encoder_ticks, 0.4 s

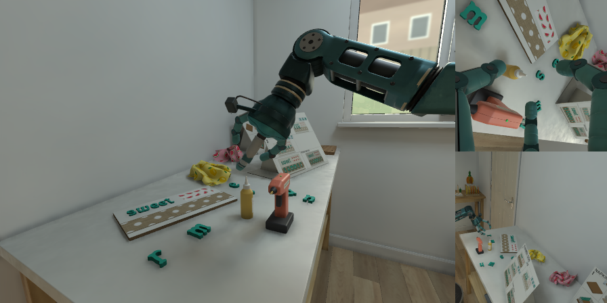R joints -36 -1 117 26 -93 60, 404 263 188, 64 26 -72, 71 -56 43, 72, tips 0 -44 153, 38 22 152, -39 22 153. Torso joints 809. Base. Camera -75 413 287, 96 -20 -19, -21 -98 -3
1640,2037,3378,2340,995,2733,72,0,-44,153,38,22,152,-39,22,153,809,0,0,2048

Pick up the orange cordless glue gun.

1673,1970,3442,2380,1167,3048,72,0,-44,153,38,22,152,-39,22,152,809,0,0,2048
